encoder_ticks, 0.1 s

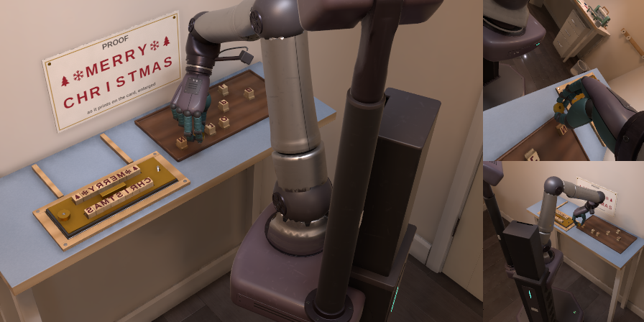R joints 35 20 -2 101 27 89 -143, 365 -130 78, -1 3 -100, -16 99 3, 17, tips 15 26 125, 24 59 125, 6 57 125, -11 42 56, -22 42 51. Torso joints 567. Base. Camera -205 874 1013, 31 -68 -66, -90 -43 2
2444,2274,2030,3198,2350,3064,420,17,15,26,125,24,59,125,6,57,125,-11,42,56,-22,42,51,567,0,0,2048

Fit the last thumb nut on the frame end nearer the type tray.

2374,2288,2063,3180,2355,3059,441,2,15,41,122,22,52,123,6,52,123,-10,42,57,-21,41,51,567,0,0,2048
